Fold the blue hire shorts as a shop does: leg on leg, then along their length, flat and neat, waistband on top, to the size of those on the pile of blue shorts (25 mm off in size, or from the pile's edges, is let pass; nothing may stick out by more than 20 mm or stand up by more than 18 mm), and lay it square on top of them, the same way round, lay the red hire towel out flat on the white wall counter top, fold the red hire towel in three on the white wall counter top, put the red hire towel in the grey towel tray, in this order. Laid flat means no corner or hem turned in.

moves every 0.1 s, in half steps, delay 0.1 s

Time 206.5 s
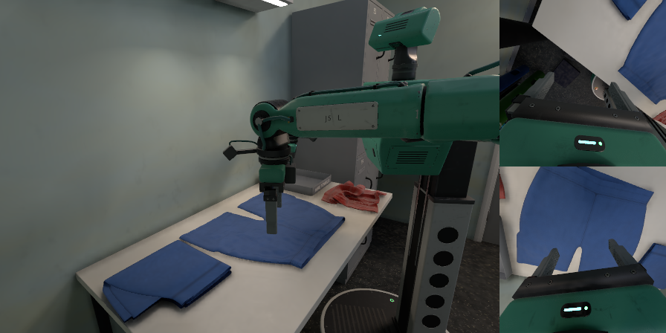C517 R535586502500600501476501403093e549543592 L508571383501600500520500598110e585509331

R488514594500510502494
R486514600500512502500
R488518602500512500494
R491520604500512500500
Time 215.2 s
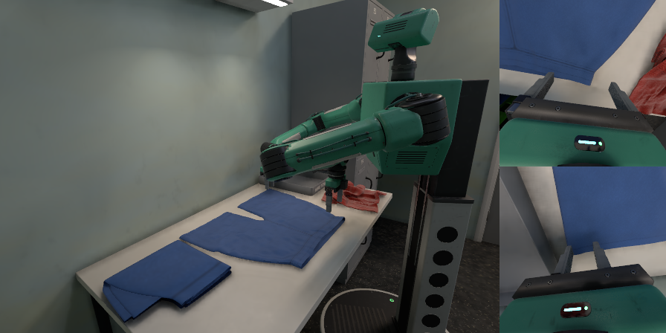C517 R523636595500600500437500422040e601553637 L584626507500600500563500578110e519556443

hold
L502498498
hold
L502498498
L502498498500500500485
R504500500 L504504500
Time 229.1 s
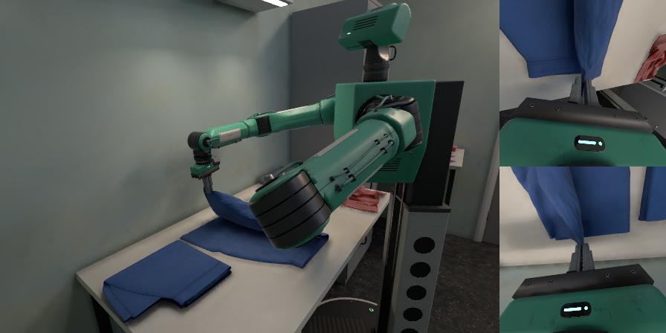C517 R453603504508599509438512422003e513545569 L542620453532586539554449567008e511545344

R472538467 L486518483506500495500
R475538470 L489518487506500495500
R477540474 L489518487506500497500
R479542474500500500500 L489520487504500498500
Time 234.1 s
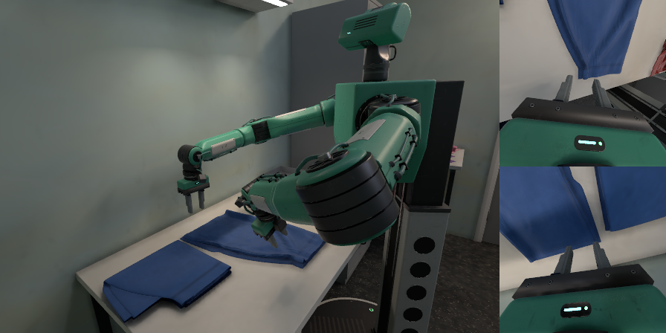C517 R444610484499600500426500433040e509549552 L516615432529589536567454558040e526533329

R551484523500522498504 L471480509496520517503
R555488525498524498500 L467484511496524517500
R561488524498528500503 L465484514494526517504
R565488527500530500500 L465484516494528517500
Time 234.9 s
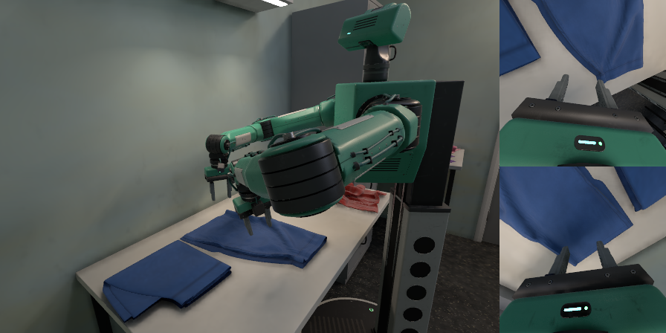C517 R469605494499600500405499468054e517551575 L501608437517597520593478530055e513529339

R565494526500534500503 L462488524495532515504
R561494522500534500500 L464490522495532515500
R556494518500532500504 L466492522495532513503
R548496515500530498500 L468496523497530508500
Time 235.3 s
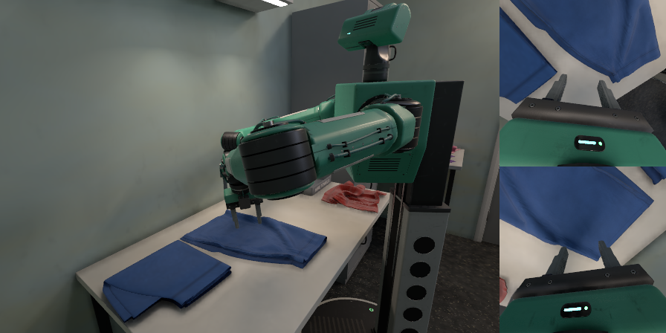C517 R482604500499600500400499493061e523553584 L492606441511599513599488506062e506526347

R542498514500528498500 L470496523497528508500
R535500510500528500500 L474498523497526508500
R533502507500526500500 L476498525497526506500
R531504505500526500500 L476502525496526504500
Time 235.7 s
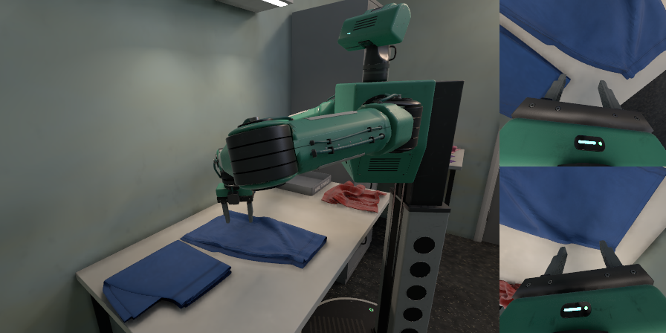C517 R491603503500600500401500515065e527555589 L485606446507599509599494485065e501526354

R529506505500526500500 L477502527498526504500e478496536
R529508505500526500500 L477504529499526506500e480494536
R529510505500526498500 L477506529497526506500
R527510505500526498500 L479506526497524506500
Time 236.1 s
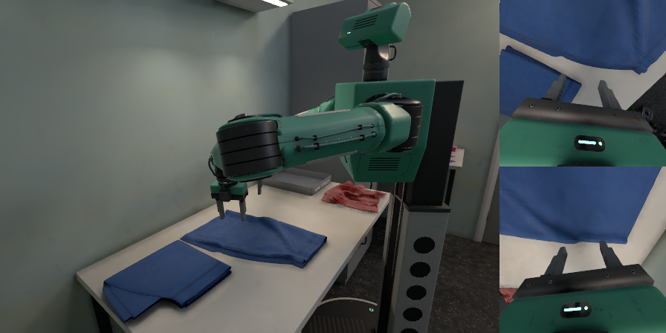C517 R497605504499600500406500534065e529558591 L479607451505600506594497466065e496525361

R522510504500524500500 L479506526496524504500
R522512502500522500500 L483506526496522504500
R520512502500520500500 L484508524496520504500
R518510502500518500500 L486506522496518504500
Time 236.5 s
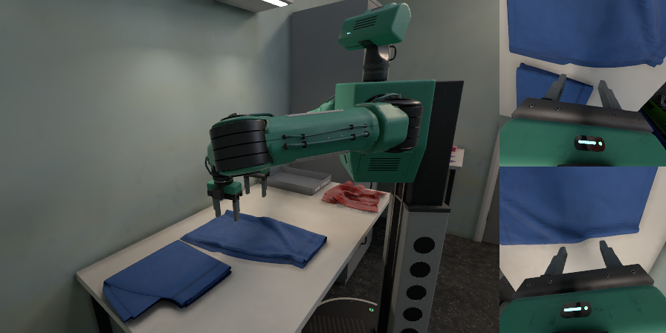C517 R502608505500600500414500551065e532561593 L474608457503600502586499449065e493525369

R514510503500516500500 L488506519498516504500
R510510501500512500500 L491506515498512504500
R508508499500510500500 L495504511498510502500
L499502506
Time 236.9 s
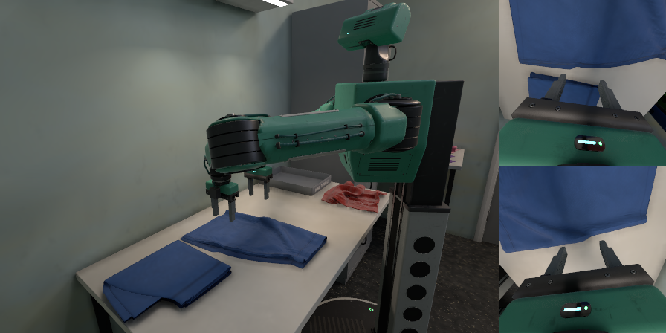C517 R505610505500600500421500561065e534563593 L471610461500600500580500439065e490526375

L500500502
hold
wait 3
L502498498
R502498498
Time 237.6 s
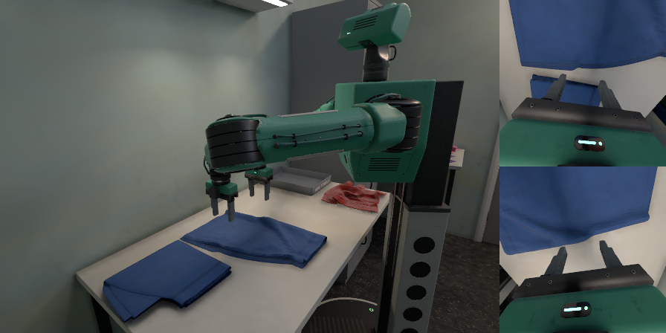C517 R505611505500600500422500563065e534564593 L471611462500600500578500438065e490526376

hold
hold
hold
B503502502
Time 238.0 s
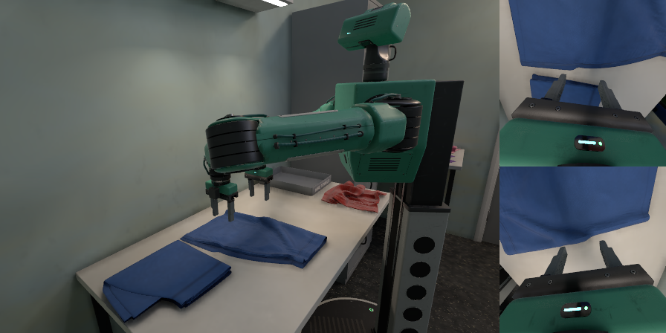C517 R505611505500600500422500562065e534564593 L471611462500600500578500438065e490526376

B512505505
R500500498 B521509509
L496502496 B522510510
B514506507
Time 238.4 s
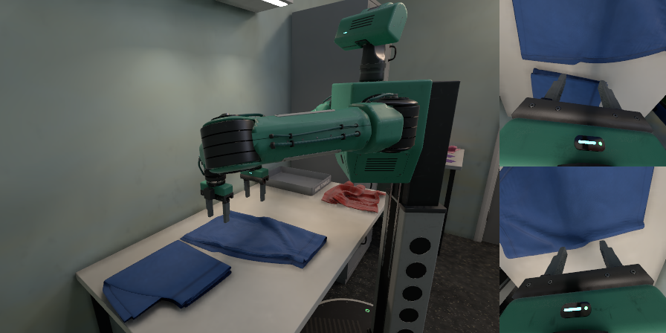C517 R498611501500600500421500561065e527564591 L465610458500600500579500439065e486526373

hold
hold
hold
hold
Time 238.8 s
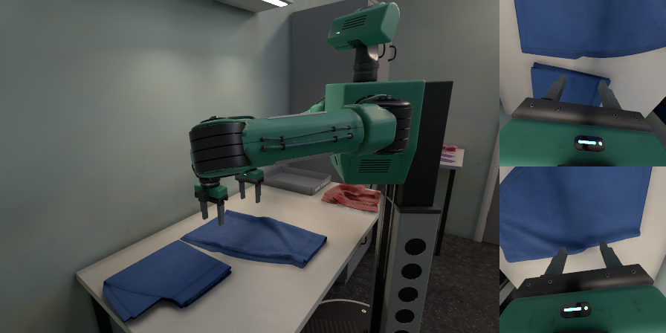C517 R496611500500600500420500560065e522564589 L463610456500600500580500440065e484526370

hold
hold
hold
hold
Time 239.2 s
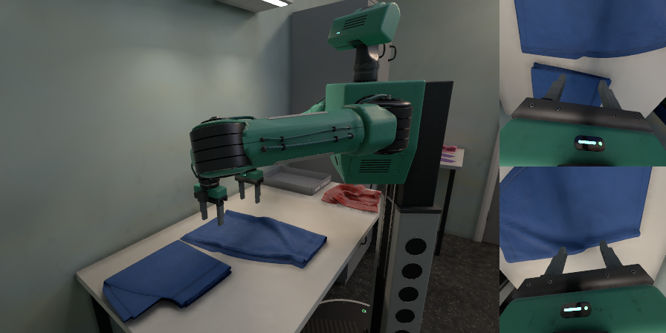C517 R495611500501600500420500560065e522564589 L462611456500600500580500440065e484526370

hold
hold
R500506500e500506500 L500506500e498508502
R502520500e500520500 L502520500e498524502
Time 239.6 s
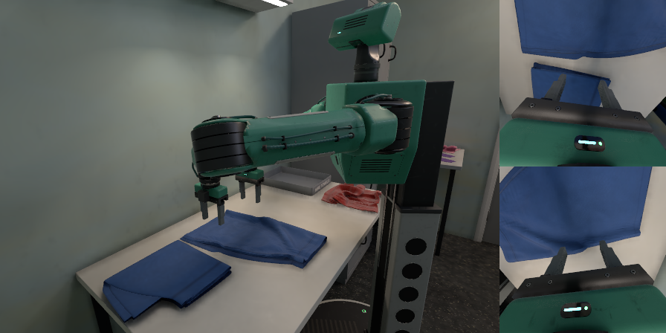C517 R496611500500600500420500560065e522564589 L462610456500600500580500440065e484526370

R502536500e500536498 L502536500e498538502
R502546500e502544498 L502546500e498546504
R502544500e502542498 L502544500e498546504
R502536500e500538500 L502536500e498540502
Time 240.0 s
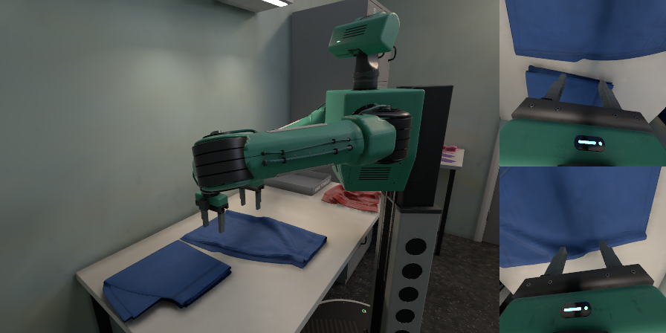C517 R496620500500600500420500560065e522570589 L462619456500600500580500440065e484533370

R502536500e498538500 L502536500e498540502
R502536500e498540500 L502534500e500540502
R502528500e496536500 L502526500e500536500
Re498520500 L502510500
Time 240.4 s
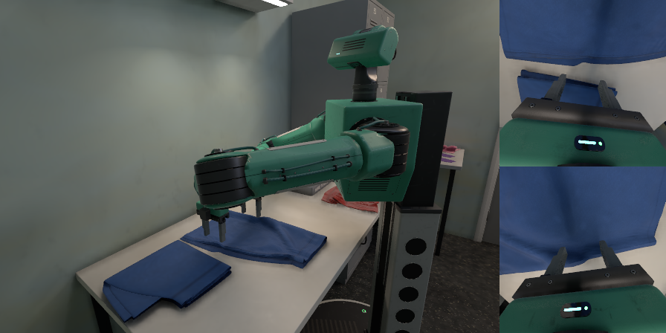C517 R496628500500600500420500560065e522579589 L462627456500600500580500440065e484541370

hold
hold
hold
hold
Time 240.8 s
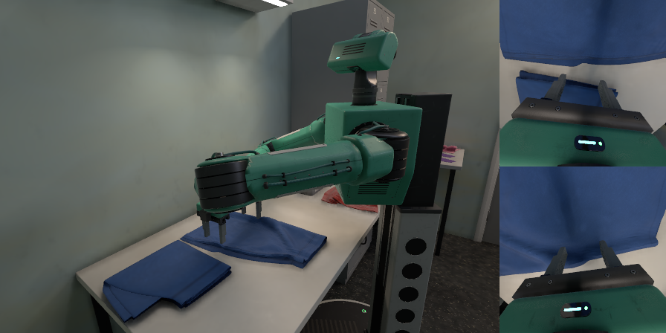C517 R496628500500600500420500560065e522581589 L462628456500600500580500440065e484543370

R508504503 L511504507
R517506504 L519506512500502500500
R521508506500502500500 L526510517
R523510506 L528512519500502500500
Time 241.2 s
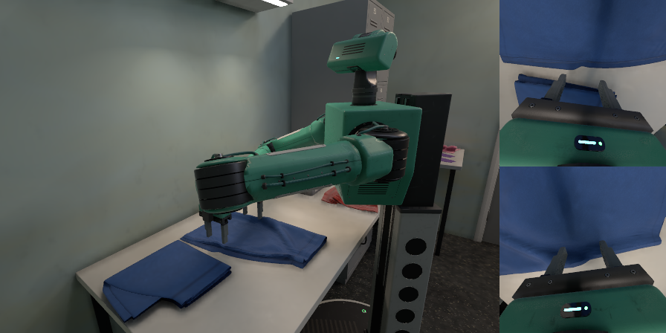C517 R498629500500600500420500560065e523582589 L465629458500600500579500439065e484544371

R523514508500502500500 L528514519
R523514508500502500500 L528514519500502500500
R521516506 L528516517
R519516506500502502500 L524516516500502500500
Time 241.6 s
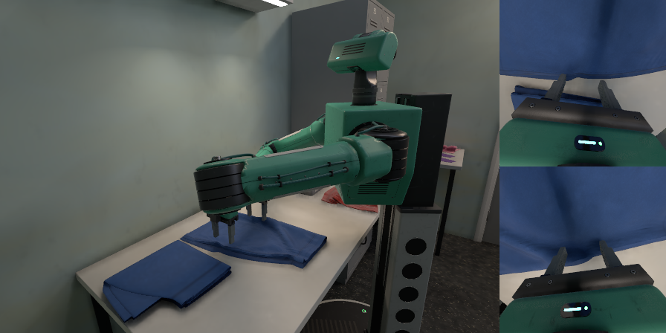C517 R502632502500600500421500562065e526583592 L470632462500600500579500438065e483546374

R517514504 L517516512
R512514503 L513514509
R506516501 L508514503
R504516502 L506516501
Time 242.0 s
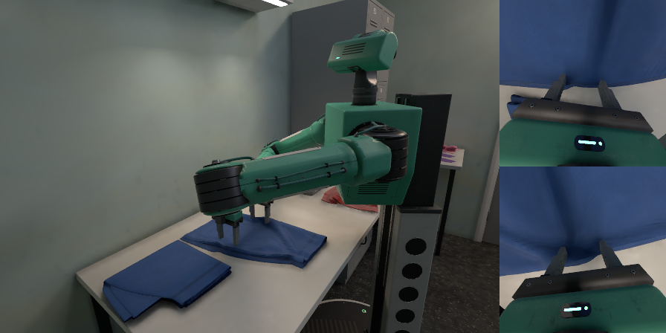C517 R505636503500600500422500562065e528585593 L474636464500600500578500438065e482549377

R504516500 L504518500
R504518500 L502518500
R502518500 L502518500
R502516502 L502516500
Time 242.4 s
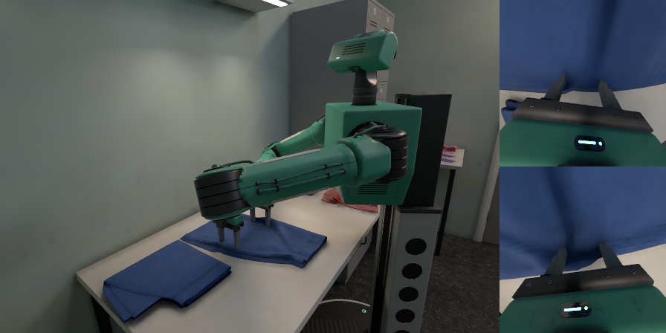C517 R505640503500600500422500562065e529587593 L474640464500600499578500438065e482551378

R502512500 L502512500
R502508500 L502510500
R502506500
hold
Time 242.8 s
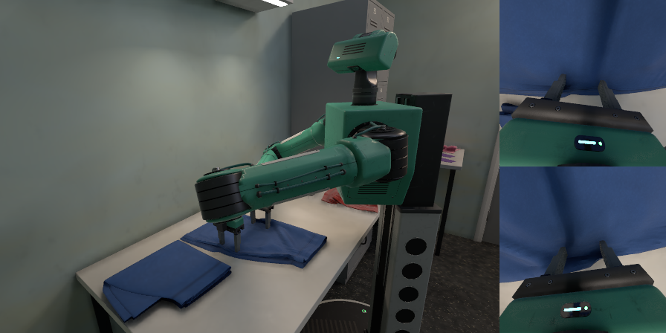C517 R505642503499600500422500562065e530588593 L474643464500600500578500438065e482553379

hold
L502502500
L502504500
L502506500
hold
L502506500
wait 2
R502506500502500500493 L502506500502500500493
Le500500500
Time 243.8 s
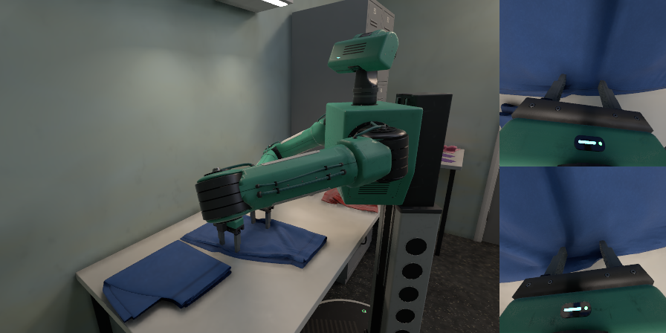C517 R505642503500600500422500562065e530588593 L474643465500600499578500438065e482554379

L502506498
hold
hold
hold
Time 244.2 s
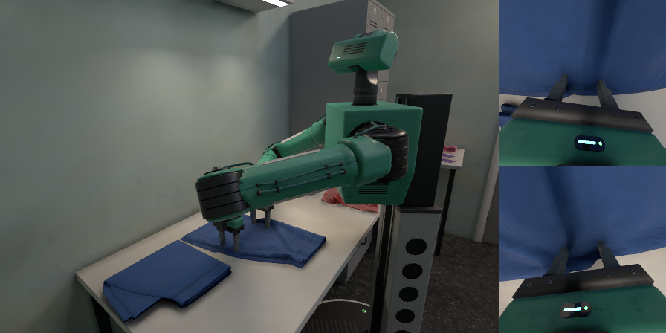C517 R505642503500600500422500562059e530588593 L474643465500600500578500438058e482553379

R502506500500502500495 L502506498500500500496
hold
hold
hold
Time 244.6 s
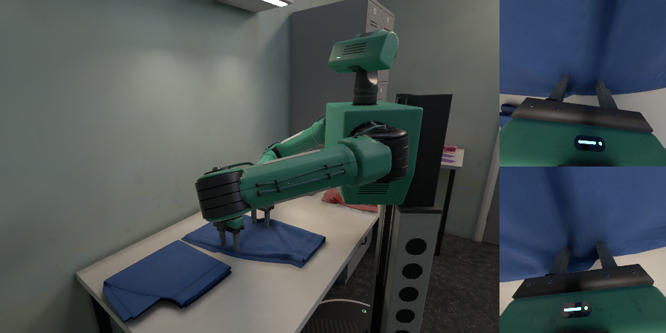C517 R505642503500600500422500563054e530588593 L474643465500600500578500438055e482553379

R500506500500500500494 L502506498500500500494
hold
hold
hold
R502506502502500500495 L502506498500500500494
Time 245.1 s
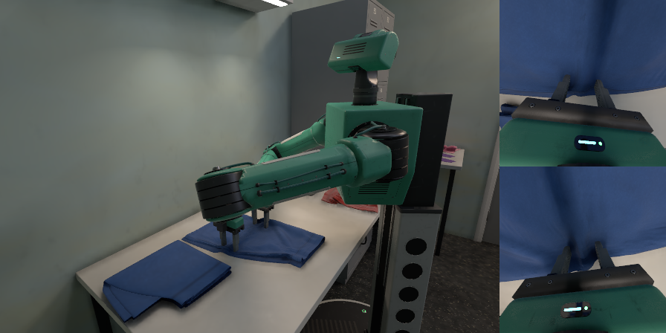C517 R505642503500600500422500563049e530588593 L474643465500600500578500438049e482553379

hold
hold
hold
R502506500500500500494 L500506500500500500495
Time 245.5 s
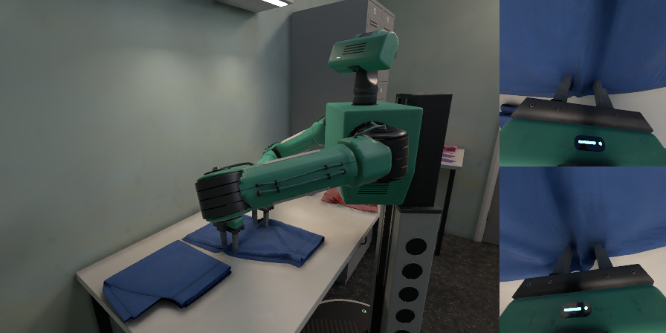C517 R505642503500600500422500563044e530588593 L474643465500600500578500438044e482553379

hold
L502506498
hold
R500506502500500500495 L502506498500500500494
hold
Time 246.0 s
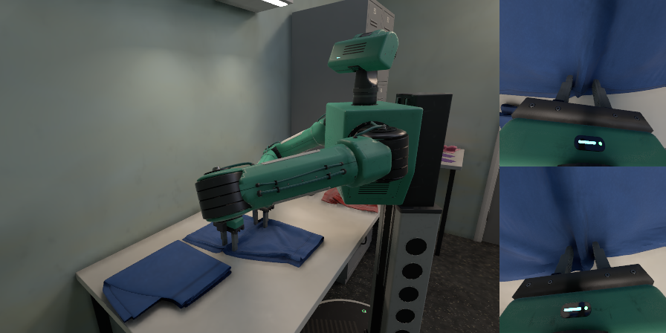C517 R505642503500600500422500562039e530588593 L474643465500600500578500438039e482553379

hold
hold
R502506500502500500494 L502506500500500500495
hold
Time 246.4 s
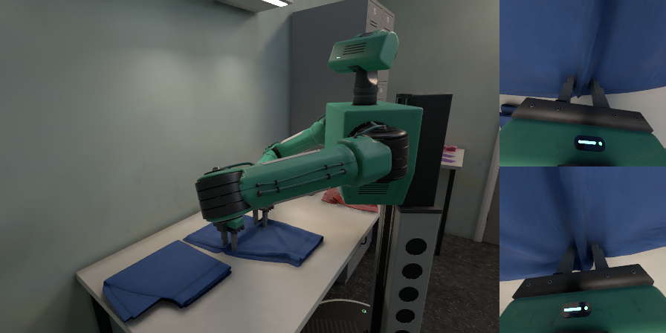C517 R505642503500600500422500562030e530588593 L474643465500600500578500437030e482553379

hold
hold
R502506502500500500494 L502506498500500500494
hold
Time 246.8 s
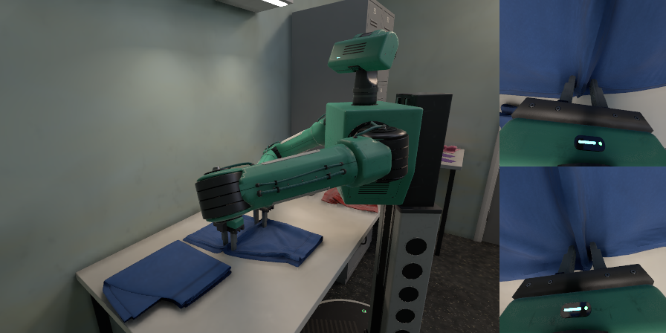C517 R505642503500600500422500562025e530588593 L474643465500600500578500437025e482553379

hold
hold
R500506502500502500494 L500506498500500500494
hold
hold
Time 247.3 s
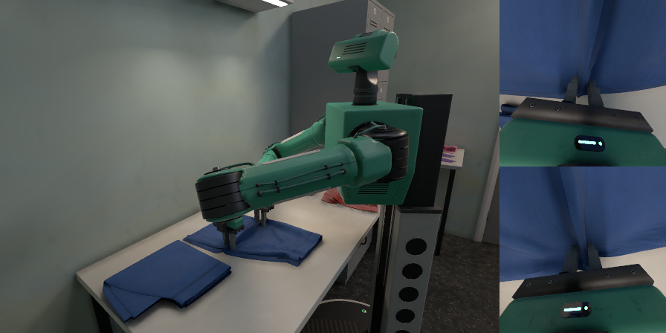C517 R505642503500600500422500562020e530588593 L474643465500600500578500437020e482553379

R502506500502500500500
R502506500502500500493 L502506498498500500494
hold
L502506498500500500500
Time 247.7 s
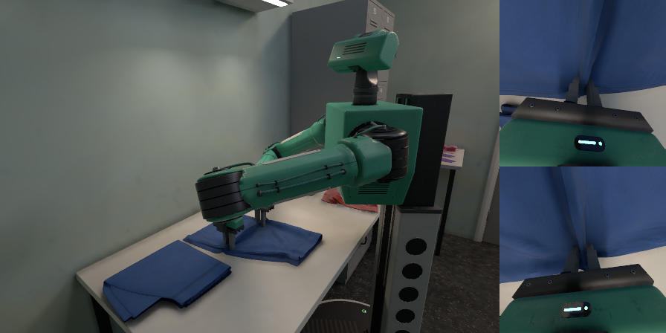C517 R505642503500600500422500563016e530588593 L474643465500600500578500437015e482553379

hold
R500506502500500500492 L502506498500500500492
R500506502500500500492 L502506498500500500492
R500510502502500500494 L502506498500500500494
